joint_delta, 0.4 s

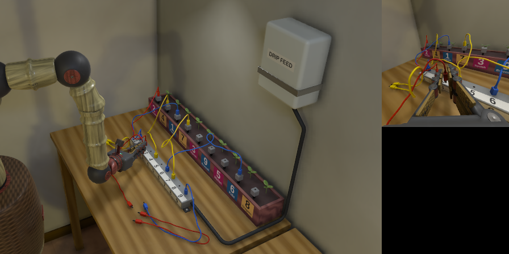R joints 4 31 45 104 130 77 1, 611 162 105, 69 69 -22, 71 -71 -1, 11. Torso joints 261. Base. Camera 344 -1210 1141, 28 78 -56, 95 -31 3

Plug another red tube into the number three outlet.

R415557516437661556489489 B500500500
